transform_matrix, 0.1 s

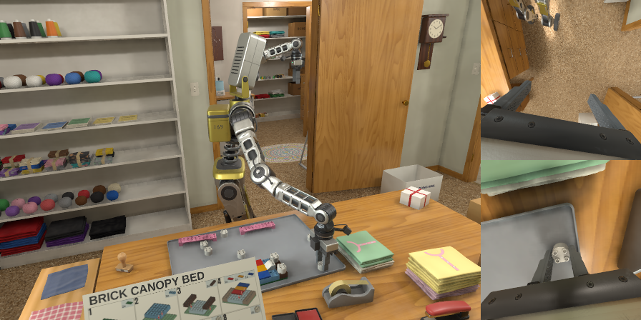R 319 -662 26, 0 0 -100, 32 -95 0, 30. L 385 337 567, 0 0 -100, 0 100 0, 110. Base. Camera 48 -1600 795, -1 94 -35, 100 -1 -4
right matrix: 0.948 0.317 0.000 0.319 0.317 -0.948 -0.004 -0.662 -0.001 0.004 -1.000 0.026; gripper: 0.030
left matrix: -1.000 -0.001 0.001 0.385 -0.001 1.000 0.000 0.337 -0.001 0.000 -1.000 0.567; gripper: 0.110
base: 0.000 0.000 0.000

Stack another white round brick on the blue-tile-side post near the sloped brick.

right matrix: 0.949 0.316 -0.001 0.319 0.316 -0.949 -0.006 -0.662 -0.003 0.005 -1.000 0.029; gripper: 0.022
